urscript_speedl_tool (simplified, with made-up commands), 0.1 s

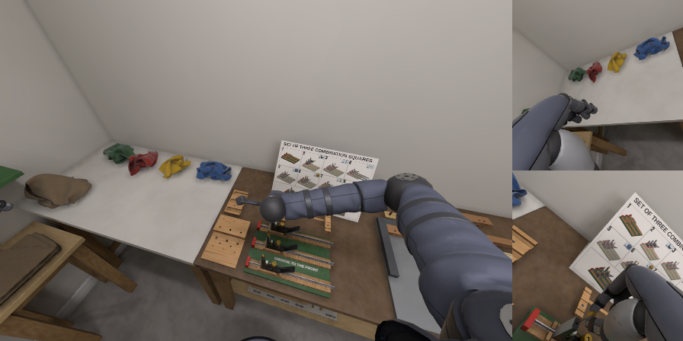R 69 597 421, 5 99 10, 27 -11 96, 0, tips 15 37 125, 16 56 126, 7 44 67, -10 41 59, -21 41 54. L -436 267 141, 0 100 0, 24 0 -97, 96, tips 15 12 123, 21 -106 124, 4 -106 125, -13 -107 122, -28 -104 102. Base. Camera 746, 0 68 74, 100 0 0

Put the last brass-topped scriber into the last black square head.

right: speedl(in_tool([-0.006, 0.000, 0.014, 0.00, 0.00, 0.00]), a=5)
right: rq_move(255)
right: set_thumb([0.000, 0.000, 0.000])
right: set_index([0.000, 0.000, 0.000])
right: set_middle([0.000, 0.000, 0.000])
right: set_ring([0.000, 0.000, 0.000])
right: set_little([0.000, 0.000, 0.000])
left: speedl(in_tool([0.000, 0.000, 0.000, 0.00, 0.00, 0.00]), a=5)
left: rq_move(0)
left: set_thumb([0.000, 0.000, 0.000])
left: set_index([0.000, 0.000, 0.000])
left: set_middle([0.000, 0.000, 0.000])
left: set_ring([0.000, 0.000, 0.000])
left: set_little([0.000, 0.000, 0.000])
set_base([0.000, 0.000, 0.00])
